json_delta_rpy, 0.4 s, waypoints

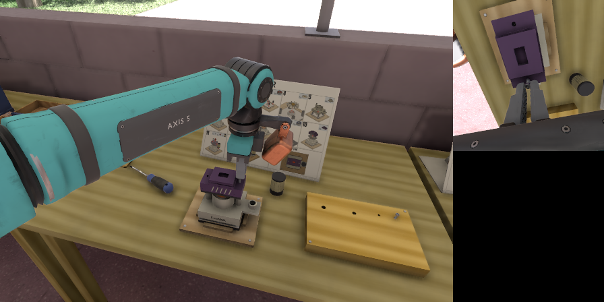R 589 -158 1014, 1 0 -100, 99 17 1, 8. Camera 138 -316 1434, 73 32 -60, 41 -91 1

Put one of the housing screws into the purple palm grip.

{"arm": {"position": {"x": -0.1, "y": 0.0, "z": -16.0}, "grip": 0.00}}
